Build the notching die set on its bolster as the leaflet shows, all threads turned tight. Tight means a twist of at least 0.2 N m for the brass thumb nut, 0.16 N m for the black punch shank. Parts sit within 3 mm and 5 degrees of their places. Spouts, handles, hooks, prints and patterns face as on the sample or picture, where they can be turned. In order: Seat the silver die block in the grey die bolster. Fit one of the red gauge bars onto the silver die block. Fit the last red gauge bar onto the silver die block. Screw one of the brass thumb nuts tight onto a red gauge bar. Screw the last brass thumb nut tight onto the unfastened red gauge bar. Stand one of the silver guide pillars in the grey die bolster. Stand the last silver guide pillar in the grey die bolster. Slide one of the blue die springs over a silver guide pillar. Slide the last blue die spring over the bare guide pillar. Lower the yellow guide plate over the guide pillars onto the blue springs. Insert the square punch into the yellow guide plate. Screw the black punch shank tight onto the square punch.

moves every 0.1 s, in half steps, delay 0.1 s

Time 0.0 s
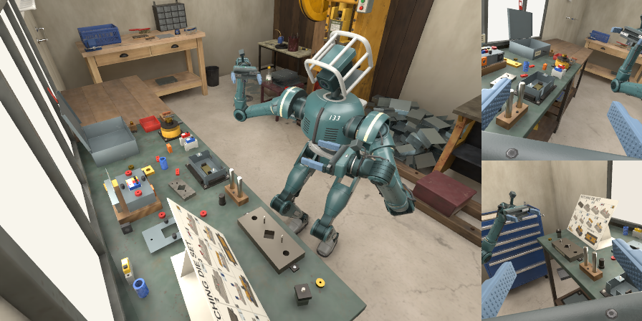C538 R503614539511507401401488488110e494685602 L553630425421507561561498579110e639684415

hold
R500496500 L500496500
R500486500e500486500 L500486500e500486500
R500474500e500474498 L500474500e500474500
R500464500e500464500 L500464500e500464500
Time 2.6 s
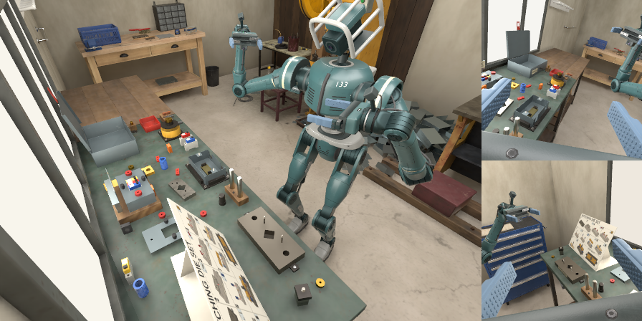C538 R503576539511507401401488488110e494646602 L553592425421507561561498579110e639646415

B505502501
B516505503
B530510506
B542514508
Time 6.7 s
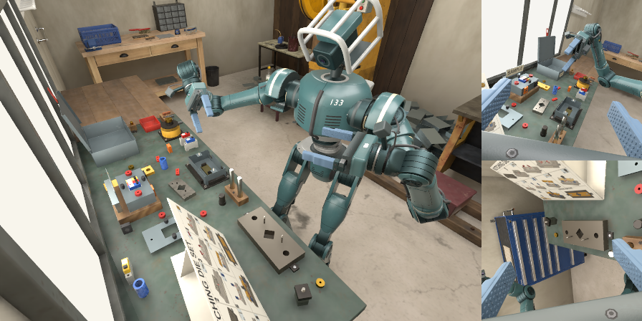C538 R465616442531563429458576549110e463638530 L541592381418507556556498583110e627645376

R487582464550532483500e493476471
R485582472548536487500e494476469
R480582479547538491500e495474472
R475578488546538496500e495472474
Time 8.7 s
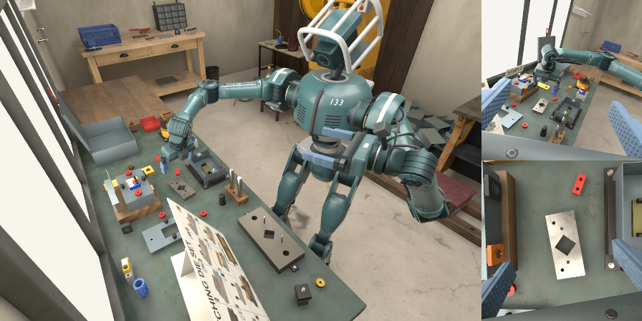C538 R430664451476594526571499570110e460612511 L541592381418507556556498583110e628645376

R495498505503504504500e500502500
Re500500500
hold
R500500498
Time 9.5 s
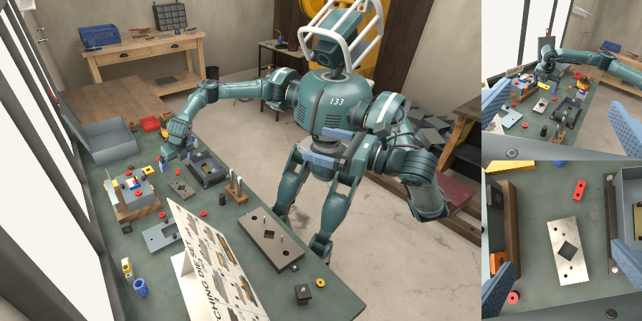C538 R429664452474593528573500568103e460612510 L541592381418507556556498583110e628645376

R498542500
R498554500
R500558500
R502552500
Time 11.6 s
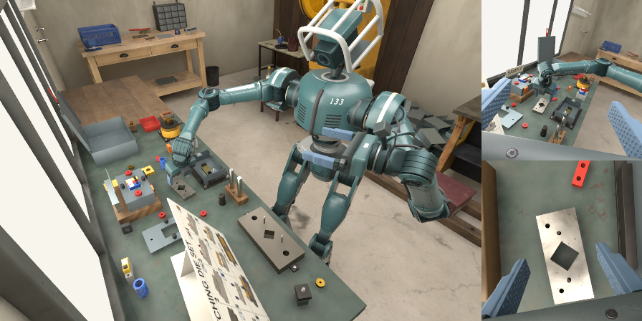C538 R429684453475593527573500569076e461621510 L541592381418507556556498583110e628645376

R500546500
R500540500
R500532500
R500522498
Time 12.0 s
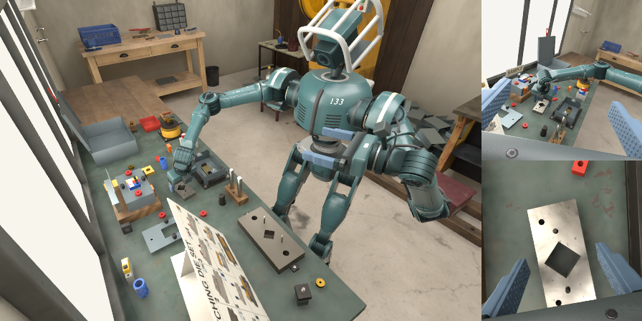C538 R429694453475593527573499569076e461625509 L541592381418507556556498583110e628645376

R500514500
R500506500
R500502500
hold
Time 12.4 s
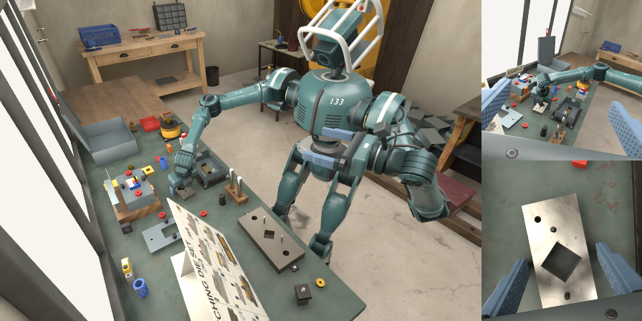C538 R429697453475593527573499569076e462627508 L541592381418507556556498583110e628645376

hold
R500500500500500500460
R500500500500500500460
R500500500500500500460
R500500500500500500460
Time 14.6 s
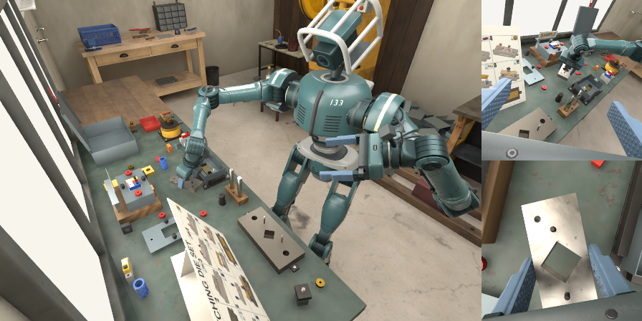C538 R439681445467593517546500589058e460619510 L549604379412534533529484594110e646640378

R537486471500462500500 L531538492501476471500
R537486471500464500500 L531536494499476472500
R539486470500464502500 L531536494499476472500
R539488470500464502500 L531538492501476471500
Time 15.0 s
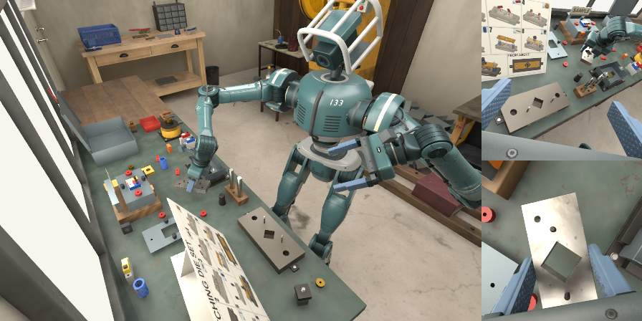C538 R446679439464593507519500598058e461618509 L556612377417553516506480598110e656634380

R537488471500464500500 L533536492501476471500
R537488471500464500500 L533536494501476471500
R539488470500464500500 L534536496499476472500
R541488470500462502500 L533536494499476472500
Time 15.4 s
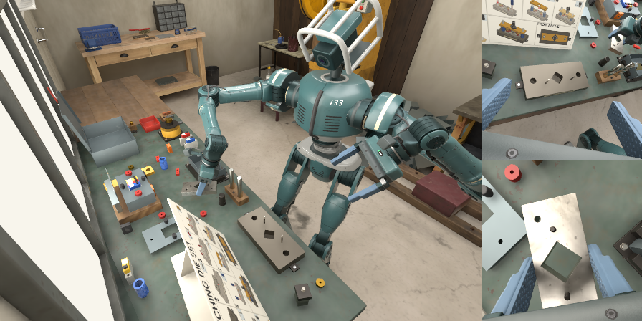C538 R455678432463593496490500600058e461617508 L563620375428570502483480597110e661629381

R540486472498462502500 L533536494501474471500
R540486472498464500500e502490491 L536536495501474471500e500494498
R540486472500464500500e504490487 L536534495501476471500e493496495
R541488470500464500500e503492485 L536534495501476471500e486496492
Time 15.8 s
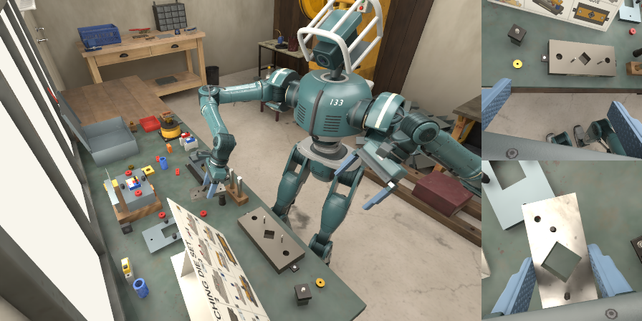C538 R463676426466593486462501593058e461616506 L570628374446583490461486591110e662626381

R539488470500464500500e504496487 L536534495501476471500e488502492
R540486472500464502500e504496487 L534530496499478474500
R542486472498462500500e505494485 L528524499500482478500
R542488472498462500500e504494487 L522520500501486484500e495494497
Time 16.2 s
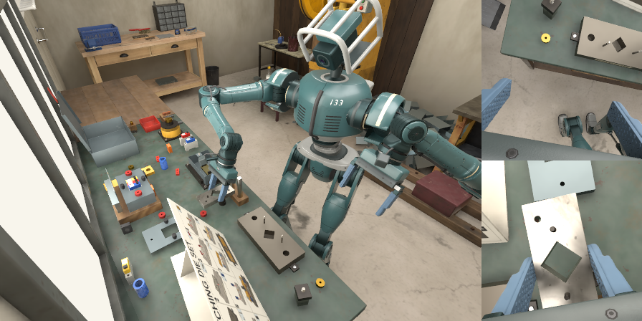C538 R472675419471593477438500578058e462615502 L577635373466592482444495582110e659626380

R542488474500464500500e505496485 L516514499500490488500e502488500
R542486474498464500500e505496483 L512508500501492492500e502488500
R542488474498464500500e505496485 L506506501501496496500
R542486472498464502500
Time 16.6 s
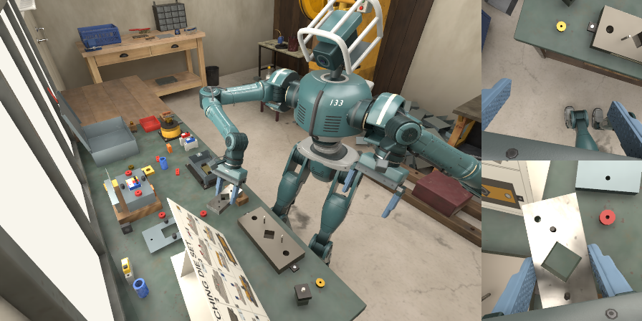C538 R481674413479593469418501557058e463615499 L581638373476595481437500578110e659624379

R542486472500464502500
R542488474500462500500
R540488474498462500500
R540486474498464500500
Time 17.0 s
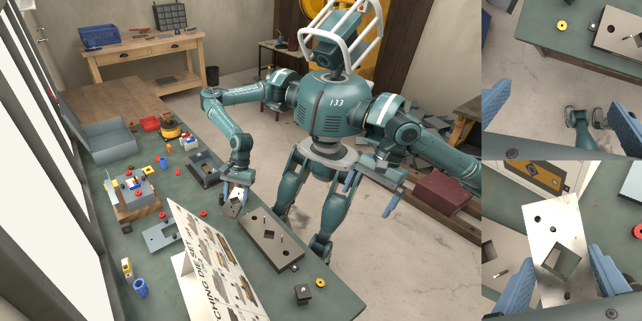C538 R490672407488593465405500531058e465614495 L581638373476595481437500578110e659624379

R542486474500464500500
R542488476500464500500
R542488476498464500500
R542488476498464500500
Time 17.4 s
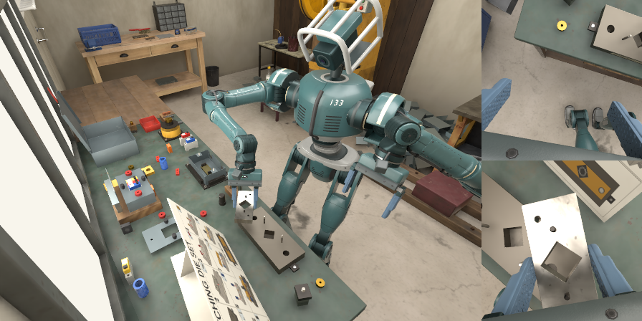C538 R499671401499593463400500504058e467615490 L581638373476595481437500578110e659624379

R542488476498464500500
R540488476498462500500
R540490476498462500500
R540492476500464500500
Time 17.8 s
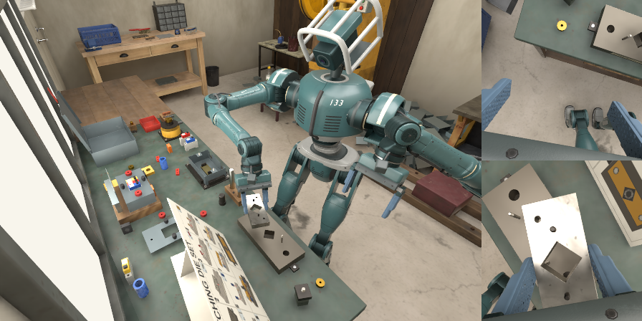C538 R508669395510592463403500475058e470616484 L581638373476595481437500578110e659624379

R540498476500464500500
R539504479498466500500
R532516484498472500500
R522524488498480500500
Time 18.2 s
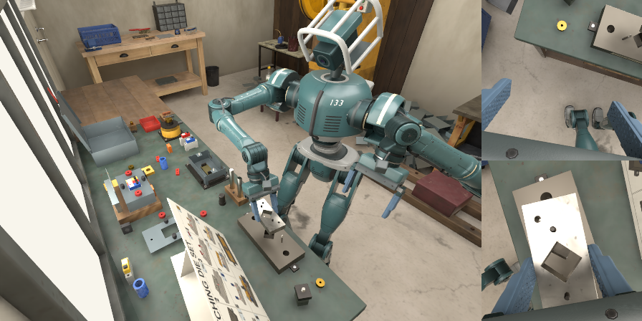C538 R517671390519592467413500450058e475618477 L581638373476595481437500578110e659624379

R511524494500490500500
R504516499
R500504502
R500498502
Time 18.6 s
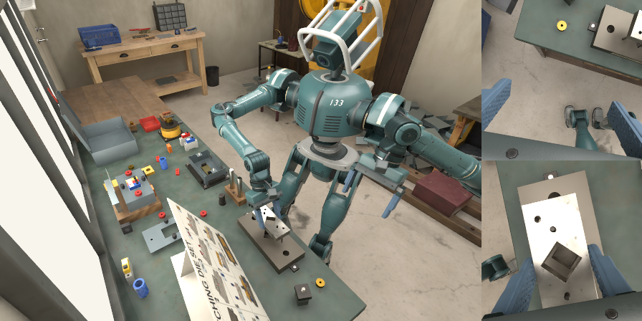C538 R519677389521593469417500444058e477622474 L581638373476595481437500578110e659624379

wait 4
L502498502
R500492502500498500500
hold
L500500502
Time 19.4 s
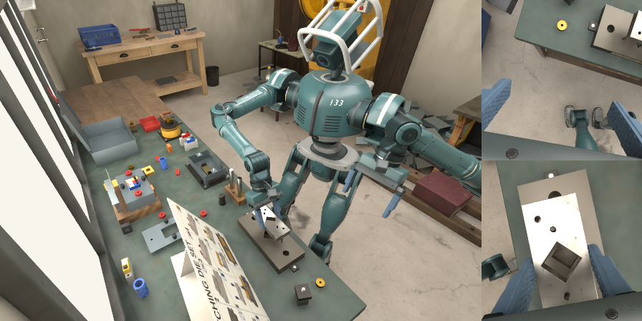C538 R519677389521593469417500444058e477622474 L581638373476595481437500578110e659624379

R500494500
R500496500
R498502500
R498508500
R498508500500500502500
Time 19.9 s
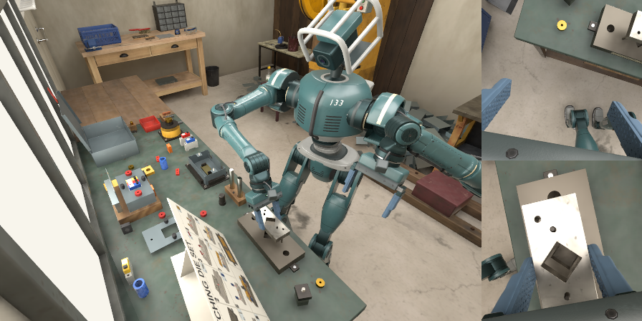C538 R519678388521593469417500444058e477622474 L581638373476595481437500578110e659624379

R500508500
R500508500
R500506502
R500500502
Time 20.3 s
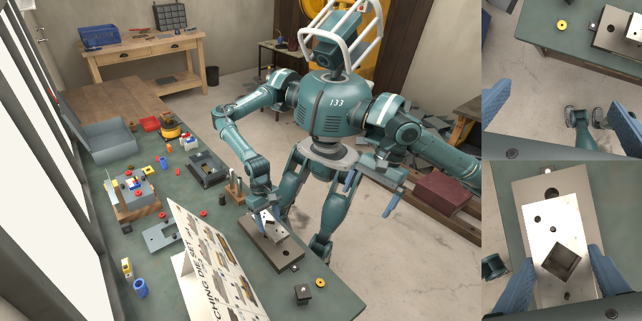C538 R519681388520593470417500444058e478624474 L581638373476595481437500578110e659624379

hold
hold
R500496500
R500498500
R500500502
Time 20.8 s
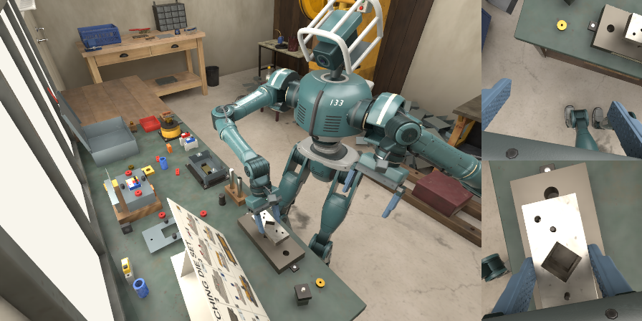C538 R519682388521593469417500444058e478624474 L581638373476595481437500578110e659624379

R500500502
hold
hold
hold
R500500500500500500518
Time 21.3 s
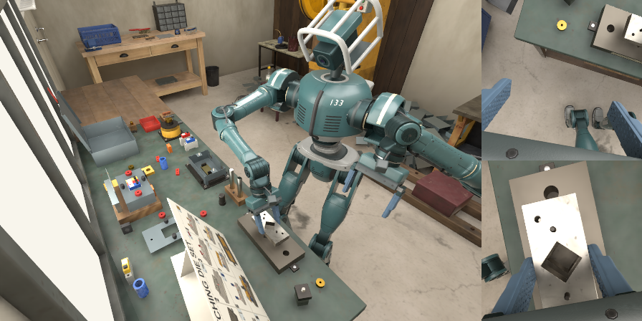C538 R519683388521593469417500444058e478625474 L581638373476595481437500578110e659624379

hold
hold
hold
hold
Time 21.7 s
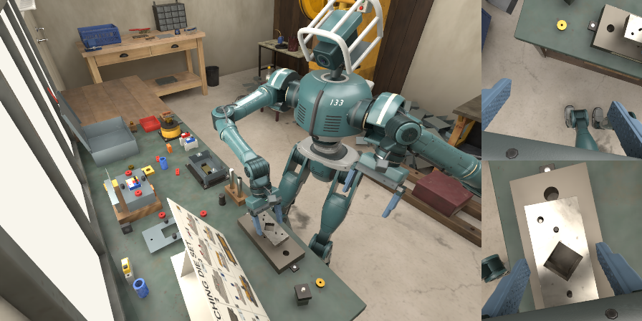C538 R519682388521593469417500444076e478625474 L581638373476595481437500578110e659624380

hold
R500498500
R500492500
R500480502
R501470504502500502500
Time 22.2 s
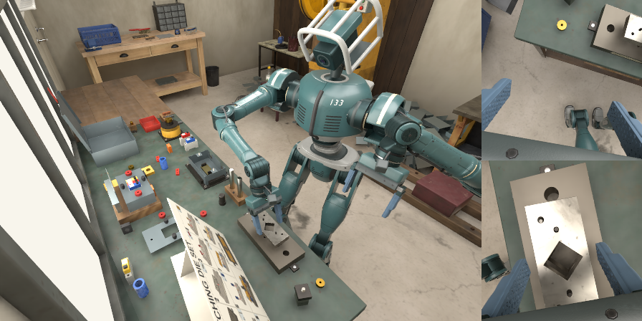C538 R519681388521593469417500444076e478624474 L581638373476595481437500578110e659624380

R498470509507500503500
R495480517512500508500
R492492522514500510500
R493496520514500510500
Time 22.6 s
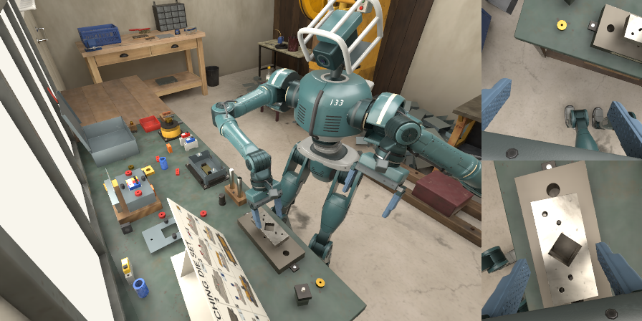C538 R518676391517595475417500444076e478620473 L581638373476595481437500578110e659624380

R495498515512500508500e505480493
R496500511509500504500
R497500507505500503500
hold
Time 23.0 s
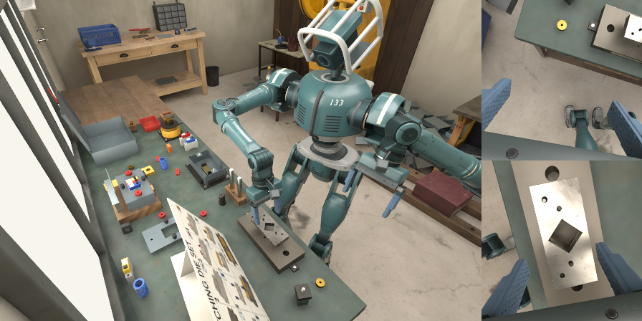C538 R517676394512598483417500444076e479617472 L581638373476595481437500578110e659624379

hold
hold
R499500504502500502460
R498500509507500503460
R497500515511500506460
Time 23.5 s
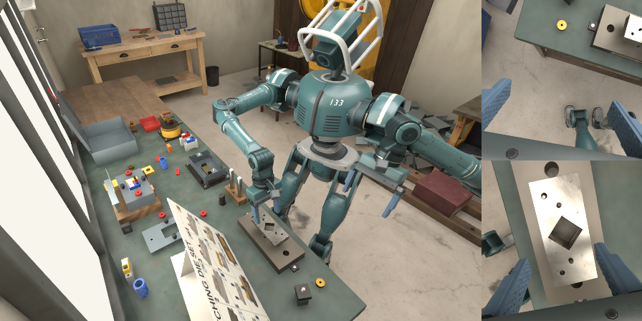C538 R517676395511598484417500444068e479616472 L581638373476595481437500578110e659624379

R493502520514500510460
R492502522514500512460
R492504522514500512467
R495510517512500508500
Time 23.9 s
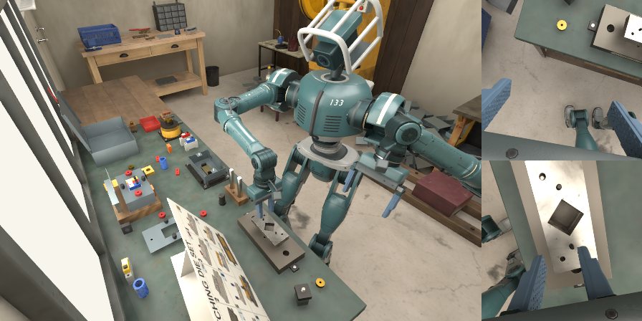C538 R515676399503600494417500444032e481614470 L581638373476595481437500578110e659624379

R496514513509500504500
R497520507
R500524502
R500526500
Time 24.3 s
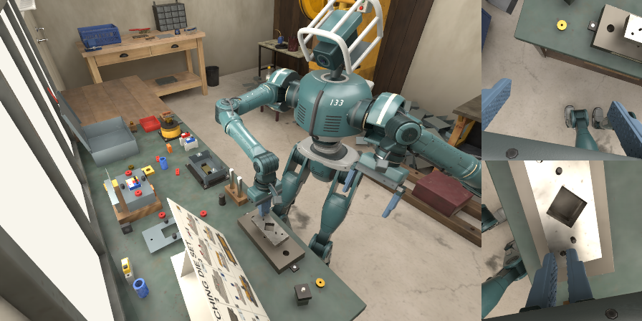C538 R515680401500600500417500444012e482615469 L581638373476595481437500578110e659624379

R500528500
R500532498
R500526498
R500526500
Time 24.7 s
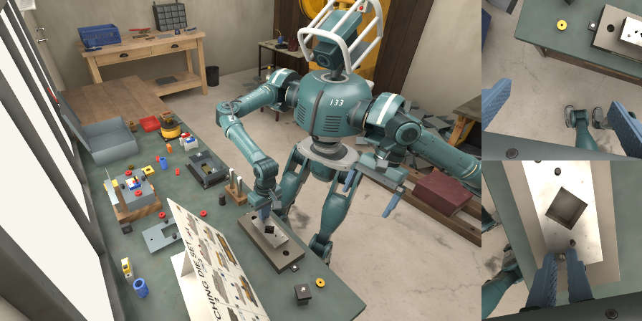C538 R515685401501600500417500444012e482618468 L581638373476595481437500578110e659624379

R498530500
R500524500
R500532500
hold
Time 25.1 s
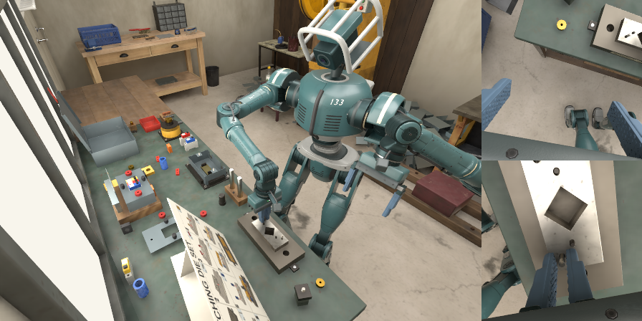C538 R515687401500600499417500444012e482619468 L581638374475595481437500578110e659624380

hold
R500524500500500500540
R500512500500500500540
R500488500500500500540
R503462508500500498536
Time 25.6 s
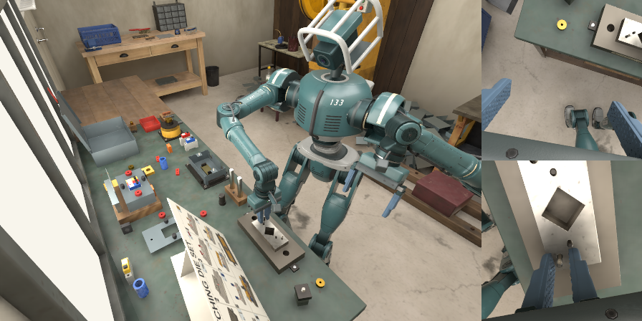C538 R514687401500600500417500444022e483619468 L581638373476595481437500578110e659624380

R484438511496506501500
R463440521496512501500
R441458533496518499500
R425478544495522497500
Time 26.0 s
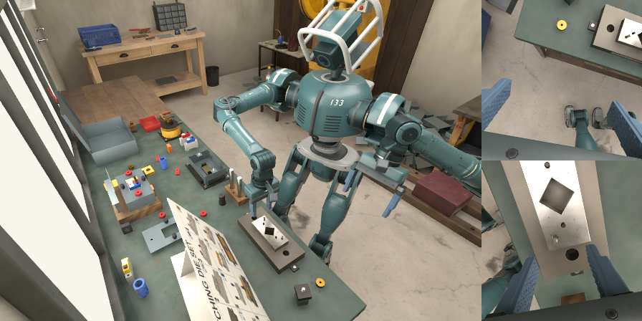C538 R511677404500600498415499447058e479614472 L581638373476595481437500578110e659624379

R416490550495524497500
R410496551494526499500
R410500551494526499500
R408502552494526499500
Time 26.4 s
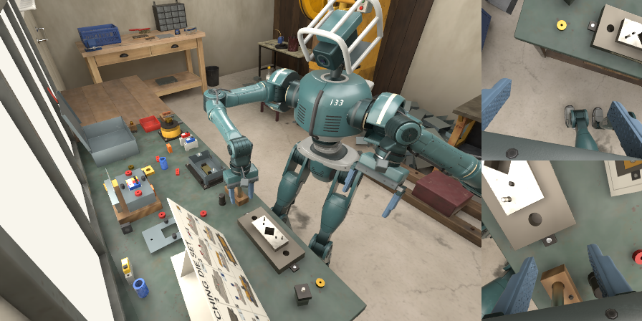C538 R493674414501600494407498464058e468612488 L581638373476595481437500578110e659624380

R408504552494526499500
R410504553494526499500e479496573
R410502553496526499500e484494570
R410500553496528499500e488502567
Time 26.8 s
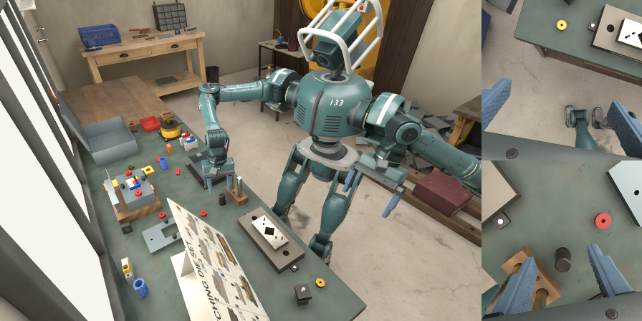C538 R472674426500599489401498483058e461613506 L581638373476595481437500578110e659624380

R411502555494528501500
R411502557494528501500
R411502559492530501500
R414502561492530501500
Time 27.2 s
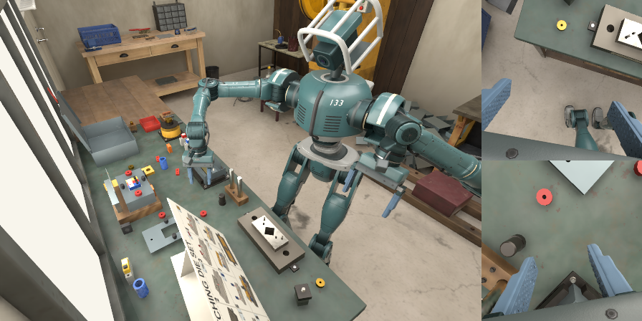C538 R453674438497599485400498505058e459614521 L581638373476595481437500578110e659624379

R416502564494530501500
R417502566494532501500
R419502568492534503500
R422502571492534503500
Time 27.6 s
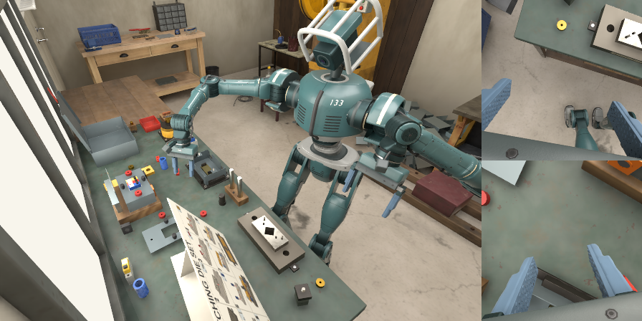C538 R434675452492598480404498529058e460615534 L581638373476595481437500578110e659624379

R424502573492534503500e513498550
R428502574492534503500
R433502575493534505500
R437502577495534505500
